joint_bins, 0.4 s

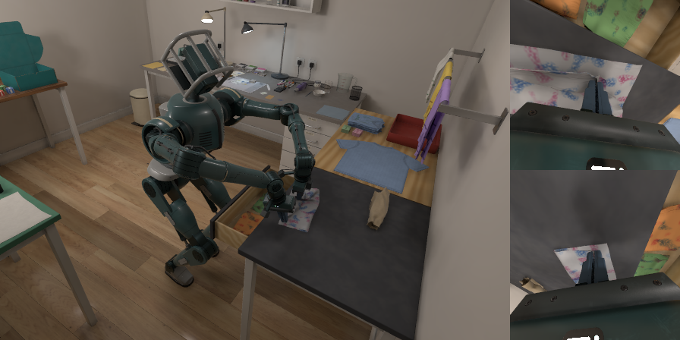R joints 110 30 -125 92 -72 45 134, 540 -102 789, 21 28 -94, -96 -12 -25, 2. L joints 97 9 -108 68 97 -88 -113, 532 66 784, -2 20 -98, -16 97 20, 2. Torso joints 246. Base. Camera 826 -914 1592, -39 73 -57, 86 51 6

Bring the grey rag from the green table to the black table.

129 130 127 132 126 127 130 51 128 128 128 128 128 128 128 0 128 128 128 128
